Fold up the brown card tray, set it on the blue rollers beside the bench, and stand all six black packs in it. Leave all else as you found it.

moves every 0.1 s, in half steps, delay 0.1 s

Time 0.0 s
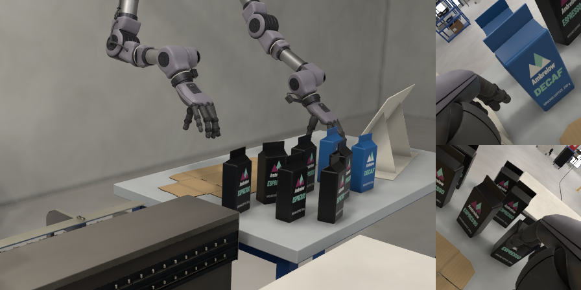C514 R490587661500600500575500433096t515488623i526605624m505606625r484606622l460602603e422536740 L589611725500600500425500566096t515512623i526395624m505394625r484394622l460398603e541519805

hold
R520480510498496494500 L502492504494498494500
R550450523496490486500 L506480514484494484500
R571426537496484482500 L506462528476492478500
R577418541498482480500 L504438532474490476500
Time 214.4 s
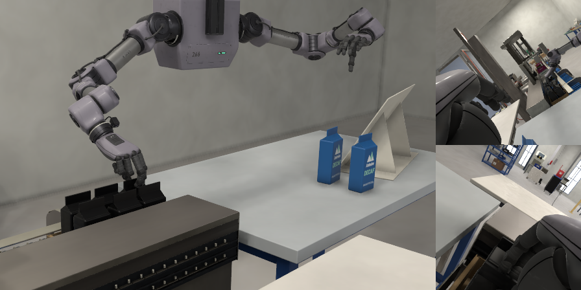C514 R450612613524597498577479440018t515530624i522563625m505563625r489540566l473538559e399564706 L616546779468582453547557568096t515512623i526394624m505394625r484394622l460398603e601543880

R500418498
R500412498t500499500i500501500m500501500
R500414500500500500500t500497500i500503500m500503500
R500420500t500494500i501506500m500506500
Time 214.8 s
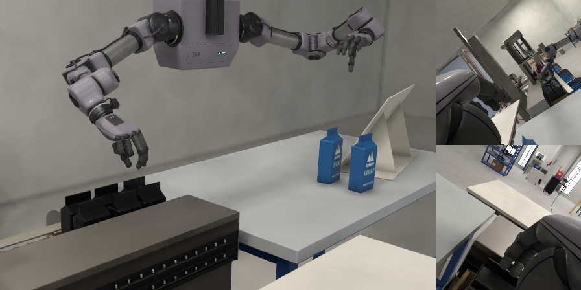C514 R450597613524597498577480440031t515524624i523570625m505570625r489540566l473538559e394556704 L615546779468582453547557568096t515512623i526394624m505394625r484394622l460398603e601542880

R500424500t500490500i501509500m500509500
R500424500t500489500i501510500m500510500
R500426500t500489500i501511500m500511500
R500430500t500489501i501511501m500511500
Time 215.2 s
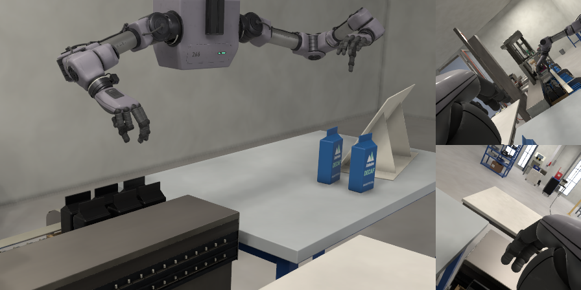C514 R450580613524597498577480440048t515515624i523579625m505579625r489540566l473538559e391547703 L616546779468582453547557568096t515512623i526394624m505394625r484394622l460398603e601543880

R500454500t500489500i501511500m500511500
R500484500t500489500i501510500m500511500
Rt500489500i501510500m500511500
Rt500489499i501509500m500511500
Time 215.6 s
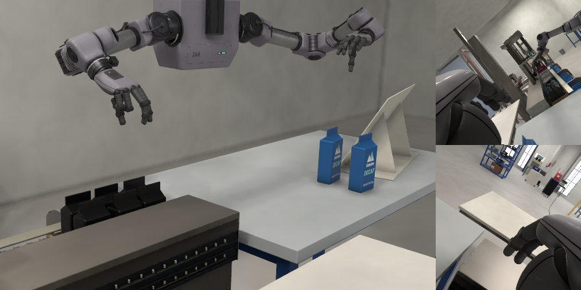C514 R450570613524597498577479440077t515501624i525593625m505593625r489540566l473538559e390543702 L615546779468582453547557568096t515512623i526394624m505394625r484394622l460398603e601543880

Rt500491499i501506500m500510500
Rt500494499i501506499
hold
hold
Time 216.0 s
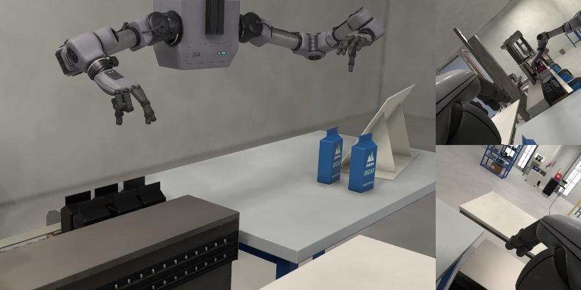C514 R450571613524597498577479440096t515489623i526604625m505606626r489540566l473538559e390543702 L615546779468582453547557568096t515512623i526394624m505394625r484394622l460398603e601542880

hold
hold
hold
hold
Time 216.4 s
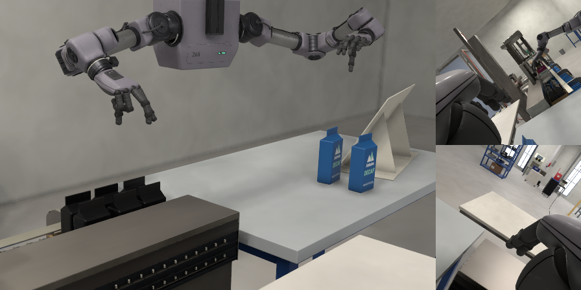C514 R450571613524597498577479440096t515488623i526605625m505606626r489540566l473538559e390543702 L616546779468582453547557568096t515512623i526394624m505394625r484394622l460398603e601542880

hold
hold
hold
hold
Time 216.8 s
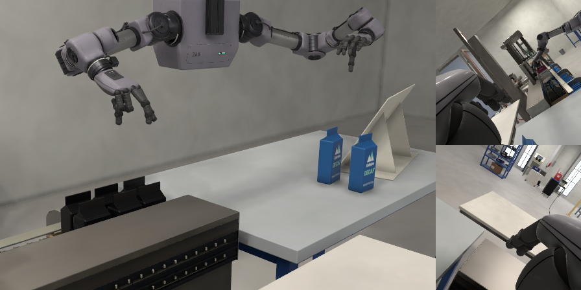C514 R450571613524597498577479440096t515488623i526605625m505606626r489540566l473538559e390543702 L616546779468582453547557568096t515512623i526394624m505394625r484394622l460398603e601542880

done
